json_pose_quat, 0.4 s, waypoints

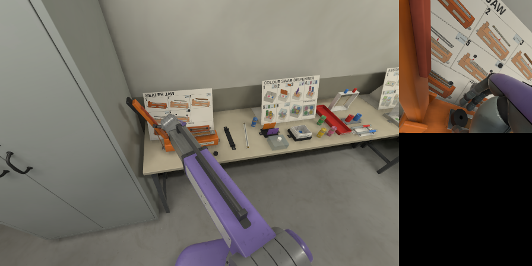R 740 167 112, 0 0 -100, 94 -34 0, 34, tips 15 24 121, 23 74 123, 6 73 122, -8 31 77, -18 32 69. Base. Head -10 47. Camera 35 158 867, 67 -12 -73, -17 -98 0
{"arm": {"position": [0.740, 0.167, 0.112], "rotation": [0.002, 0.818, 0.576, 0.000], "gripper": 0.034, "thumb": [0.015, 0.024, 0.121], "index": [0.023, 0.074, 0.123], "middle": [0.006, 0.073, 0.122], "ring": [-0.008, 0.031, 0.077], "little": [-0.018, 0.032, 0.069]}, "base": [0.000, 0.000, 0.000], "head": [-0.175, 0.822]}

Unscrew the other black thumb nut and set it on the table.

{"arm": {"position": [0.740, 0.167, 0.106], "rotation": [0.000, 0.818, 0.575, 0.002], "gripper": 0.026, "thumb": [0.015, 0.027, 0.121], "index": [0.024, 0.071, 0.123], "middle": [0.006, 0.071, 0.122], "ring": [-0.009, 0.031, 0.076], "little": [-0.018, 0.032, 0.070]}}
